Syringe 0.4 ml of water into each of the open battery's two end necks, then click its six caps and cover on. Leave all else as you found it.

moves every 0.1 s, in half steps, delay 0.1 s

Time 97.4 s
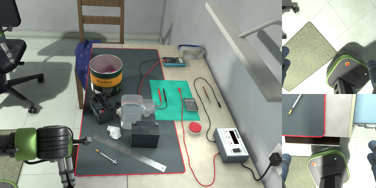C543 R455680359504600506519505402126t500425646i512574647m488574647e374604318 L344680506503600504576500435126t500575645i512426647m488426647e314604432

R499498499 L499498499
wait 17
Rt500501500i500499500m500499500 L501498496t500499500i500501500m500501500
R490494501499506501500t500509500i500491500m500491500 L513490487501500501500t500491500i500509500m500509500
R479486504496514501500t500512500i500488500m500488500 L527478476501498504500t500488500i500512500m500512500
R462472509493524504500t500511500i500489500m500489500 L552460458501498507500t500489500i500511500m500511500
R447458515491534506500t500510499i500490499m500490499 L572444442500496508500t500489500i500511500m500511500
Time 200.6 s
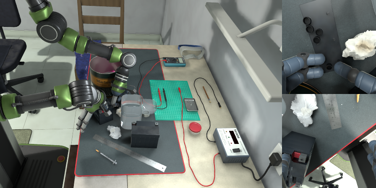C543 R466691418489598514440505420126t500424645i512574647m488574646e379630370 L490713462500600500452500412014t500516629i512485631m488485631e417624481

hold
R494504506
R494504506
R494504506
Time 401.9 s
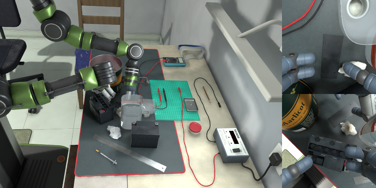C543 R472679443513593533578511438048t500466630i512532631m488532631e399628379 L502704460500600498484498401042t500530630i512471630m488471631e422622481

L497538497
L497532497
L494528497
L496518499
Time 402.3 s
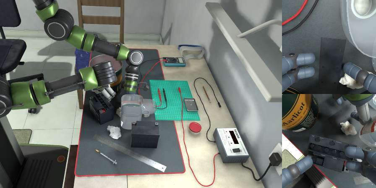C543 R472679443513593533578511438048t500466630i512532631m488532631e399628379 L503711460500600498484498401042t500530630i512471630m488471631e425620481

hold
hold
hold
hold
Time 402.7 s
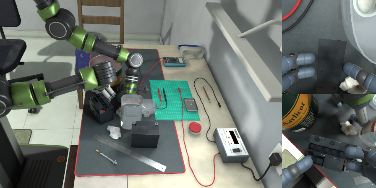C543 R472679443513593533578511438048t500466630i512532631m488532631e399628379 L502714459500600498484498401042t500530630i512471630m488471631e426620481

L499500501
hold
L499502501
hold
L496504501
L496504501
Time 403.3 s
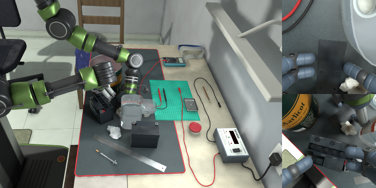C543 R472679443513593533578511438048t500466630i512532631m488532631e399628379 L503714459500600498484498401042t500530630i512471630m488471631e427620481

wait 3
Lt500496500i500504500m500504500
Lt500495500i500505500m500505500
hold
L497500503t500495500i500505500m500505500
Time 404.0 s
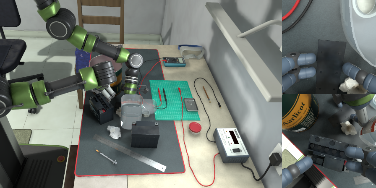C543 R472679443513593533578511438048t500466630i512532631m488532631e399628379 L503714459500600498484498401037t500528629i512474630m488474630e427619481

Lt500499500i500501500m500501500
Lt500497499i500502500m500502500
Lt500496498i500503499m500503499
Lt500496499
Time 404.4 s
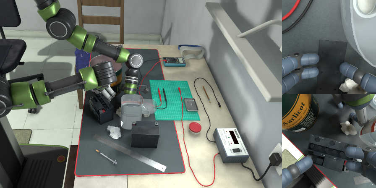C543 R472679443513593533578511438048t500466630i512532631m488532631e399628379 L503714459500600498484498401030t500524629i512477630m488477630e427619481

L496500501
hold
hold
L496502501
hold
hold
L497500503
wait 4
L496502501
hold
hold
R499496501 L496496501
R499482501e507482502 L496484501e514474497
R499464501e507464502 L497464503e514456497
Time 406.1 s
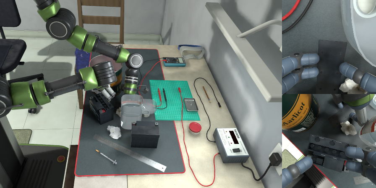C543 R472679443513593533578511438048t500466630i512532631m488532631e399628379 L502714459500600498484498401029t500524629i512477630m488477630e427620481

R497446503e507448502 L499444501e513442499
R496436501e507442502 L497432503e507440499
R496436501e507442502 L496434501e509438497
R497440503e507442502 L497438503e513436499
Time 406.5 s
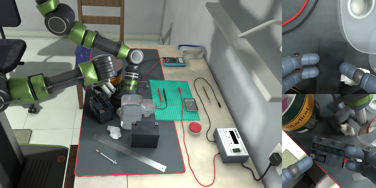C543 R473672443513593533578511438048t500466630i512532631m488532631e399622379 L502707459500600498484498401029t500524629i512477630m488477630e426614481

R497452503e508442503 L499450501e521432499
R497468503e508454503 L499468501e525444498
R499484501
hold
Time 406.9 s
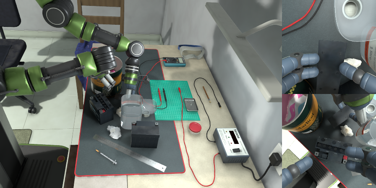C543 R472664443513593533578511438048t500466630i512532631m488532631e399613379 L502699459500600498484498401029t500524629i512477630m488477630e427605481

R499498501
hold
hold
R497498503506496497500 L494478503
R499496504511492495500 L490458504
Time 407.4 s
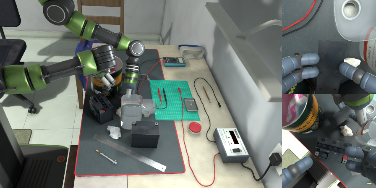C543 R472663443513593533578511438048t500466630i512532631m488532631e399612379 L503699459500600498484498401029t500524629i512477630m488477630e427603481

R500494506520486489500 L484432504
R500490506527482488500 L482412504499498501500
R501488507533478482500 L480404503496490507500
R503486506537478481500 L482404501490482513500
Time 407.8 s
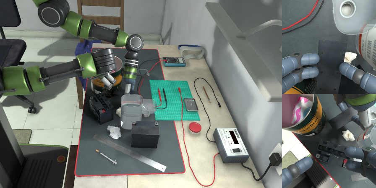C543 R473662444514590542582513444048t500466630i512532631m488532631e398612378 L501690460500600498484498401029t500524629i512477630m488477630e421606481

R504484507539478479500 L483406503486474520500
R504484507540480478500 L484406501483468522500
R503482506541482477500 L483408500480464525500
R501480504541484477500 L480412500478464527500
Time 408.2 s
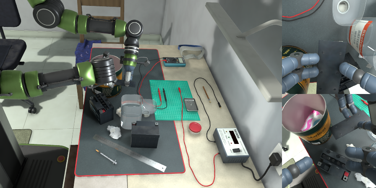C543 R474660445517577561589514458048t500466630i512532631m488532631e397613376 L499675459493599491497491400029t500524629i512477630m488477630e416608482

R501478504541486474500 L480416500477464528500
R500478503541486474500 L482418498477466528500
R503476500540490472500 L483422500475466529500
R503476500540492472500 L483428500475466529500
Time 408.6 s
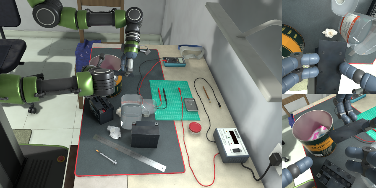C543 R474656446520558579594510468048t500466630i512532631m488532631e396613375 L496661459482596477518480404029t500524629i512477630m488477630e415609484

R504476499541494471500 L483434503474468531500
R503474497540496470500 L482442501474468531500
R503474494540498470500 L482448501474470531500
R504472493539500468500 L482454498473470532500
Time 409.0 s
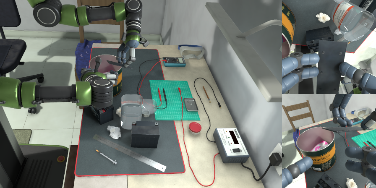C543 R475652446524536590596502474048t500466630i512532631m488532631e395613374 L493650458473588460539472412029t500524629i512477630m488477630e414609486

R503472492539502468500 L482462501471472531500
R502472490539504468500 L480470500471472531500
R503472489537506467500 L480478500470474532500t500496498
R502472487537508467500 L480482500470474532500
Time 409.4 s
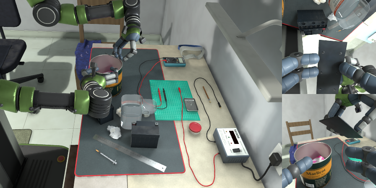C543 R476647445528511595596491472048t500466630i512532631m488532631e395613373 L490643457467575443558468425029t500524629i512477630m488477630e413609487

R503474489536510465500 L480488500470476532500
R504474490534512467500 L480494500468476531500
R507474504527510471500 L480502500467478532500
R511474517520508478500 L480506500467480532500
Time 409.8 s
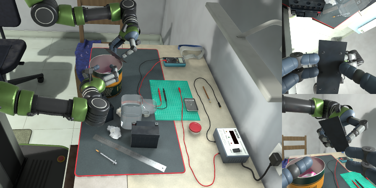C543 R477642442533486594592480465048t500466630i512532631m488532631e395613373 L488641456464558427572468439029t500524629i512477630m488477630e410610488

R514476534514504486500 L479510498467482532500
R516480543 L480512500467482529500
R511486537 L483512500473486524500
R505494523 L486510500478488518500
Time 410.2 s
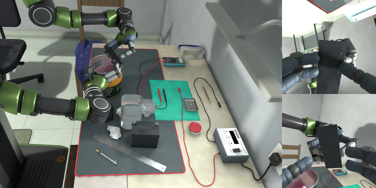C543 R480638446534474590588475460048t500466630i512532631m488532631e398613374 L485641455464537414584472453029t500524629i512477630m488477630e407611489

hold
L493502501
hold
L497500503499500501500
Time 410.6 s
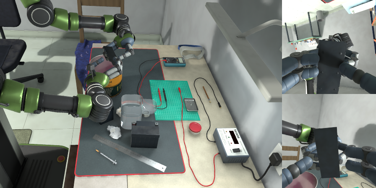C543 R480637448534473590588475460048t500466630i512532631m488532631e399613375 L483642455466527410588475460029t500524629i512477630m488477630e405611489

hold
hold
R501494513
R502488523497500500500
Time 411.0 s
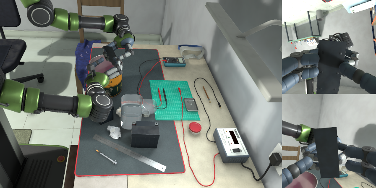C543 R481637449534473590588475460048t500466630i512532631m488532631e399613375 L483642455466526410588475460029t500524629i512477630m488477630e406611489

R504486527
R504488527
R504490524
R504492521
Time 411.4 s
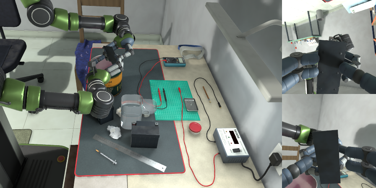C543 R481636452534474591588475460048t500466630i512532631m488532631e399612376 L483642455466526410588475460029t500524629i512477630m488477630e406611489

hold
hold
hold
R497500503
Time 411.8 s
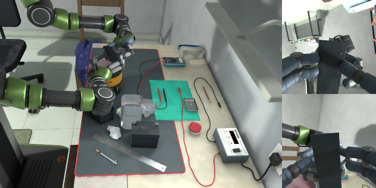C543 R482635454534474591588475460048t500466630i512532631m488532631e400612376 L483642455466526410588475460029t500524629i512477630m488477630e406611489

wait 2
Rt500509500i500492500m500492500
Rt500501500i500499500m500499500
Rt500504498i500497499m500497499
Rt500505500i500495500m500495500
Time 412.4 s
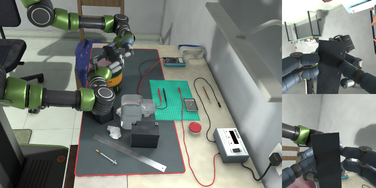C543 R482635454534474591588475460041t500470630i512528631m488529631e400612376 L483642455466526410588475460029t500524629i512477630m488477630e406611489

Rt500505500i500495500m500495500
Rt500504501
Rt500502500
Rt500503499i500498500m500499500
Rt500504498i500497499m500497499
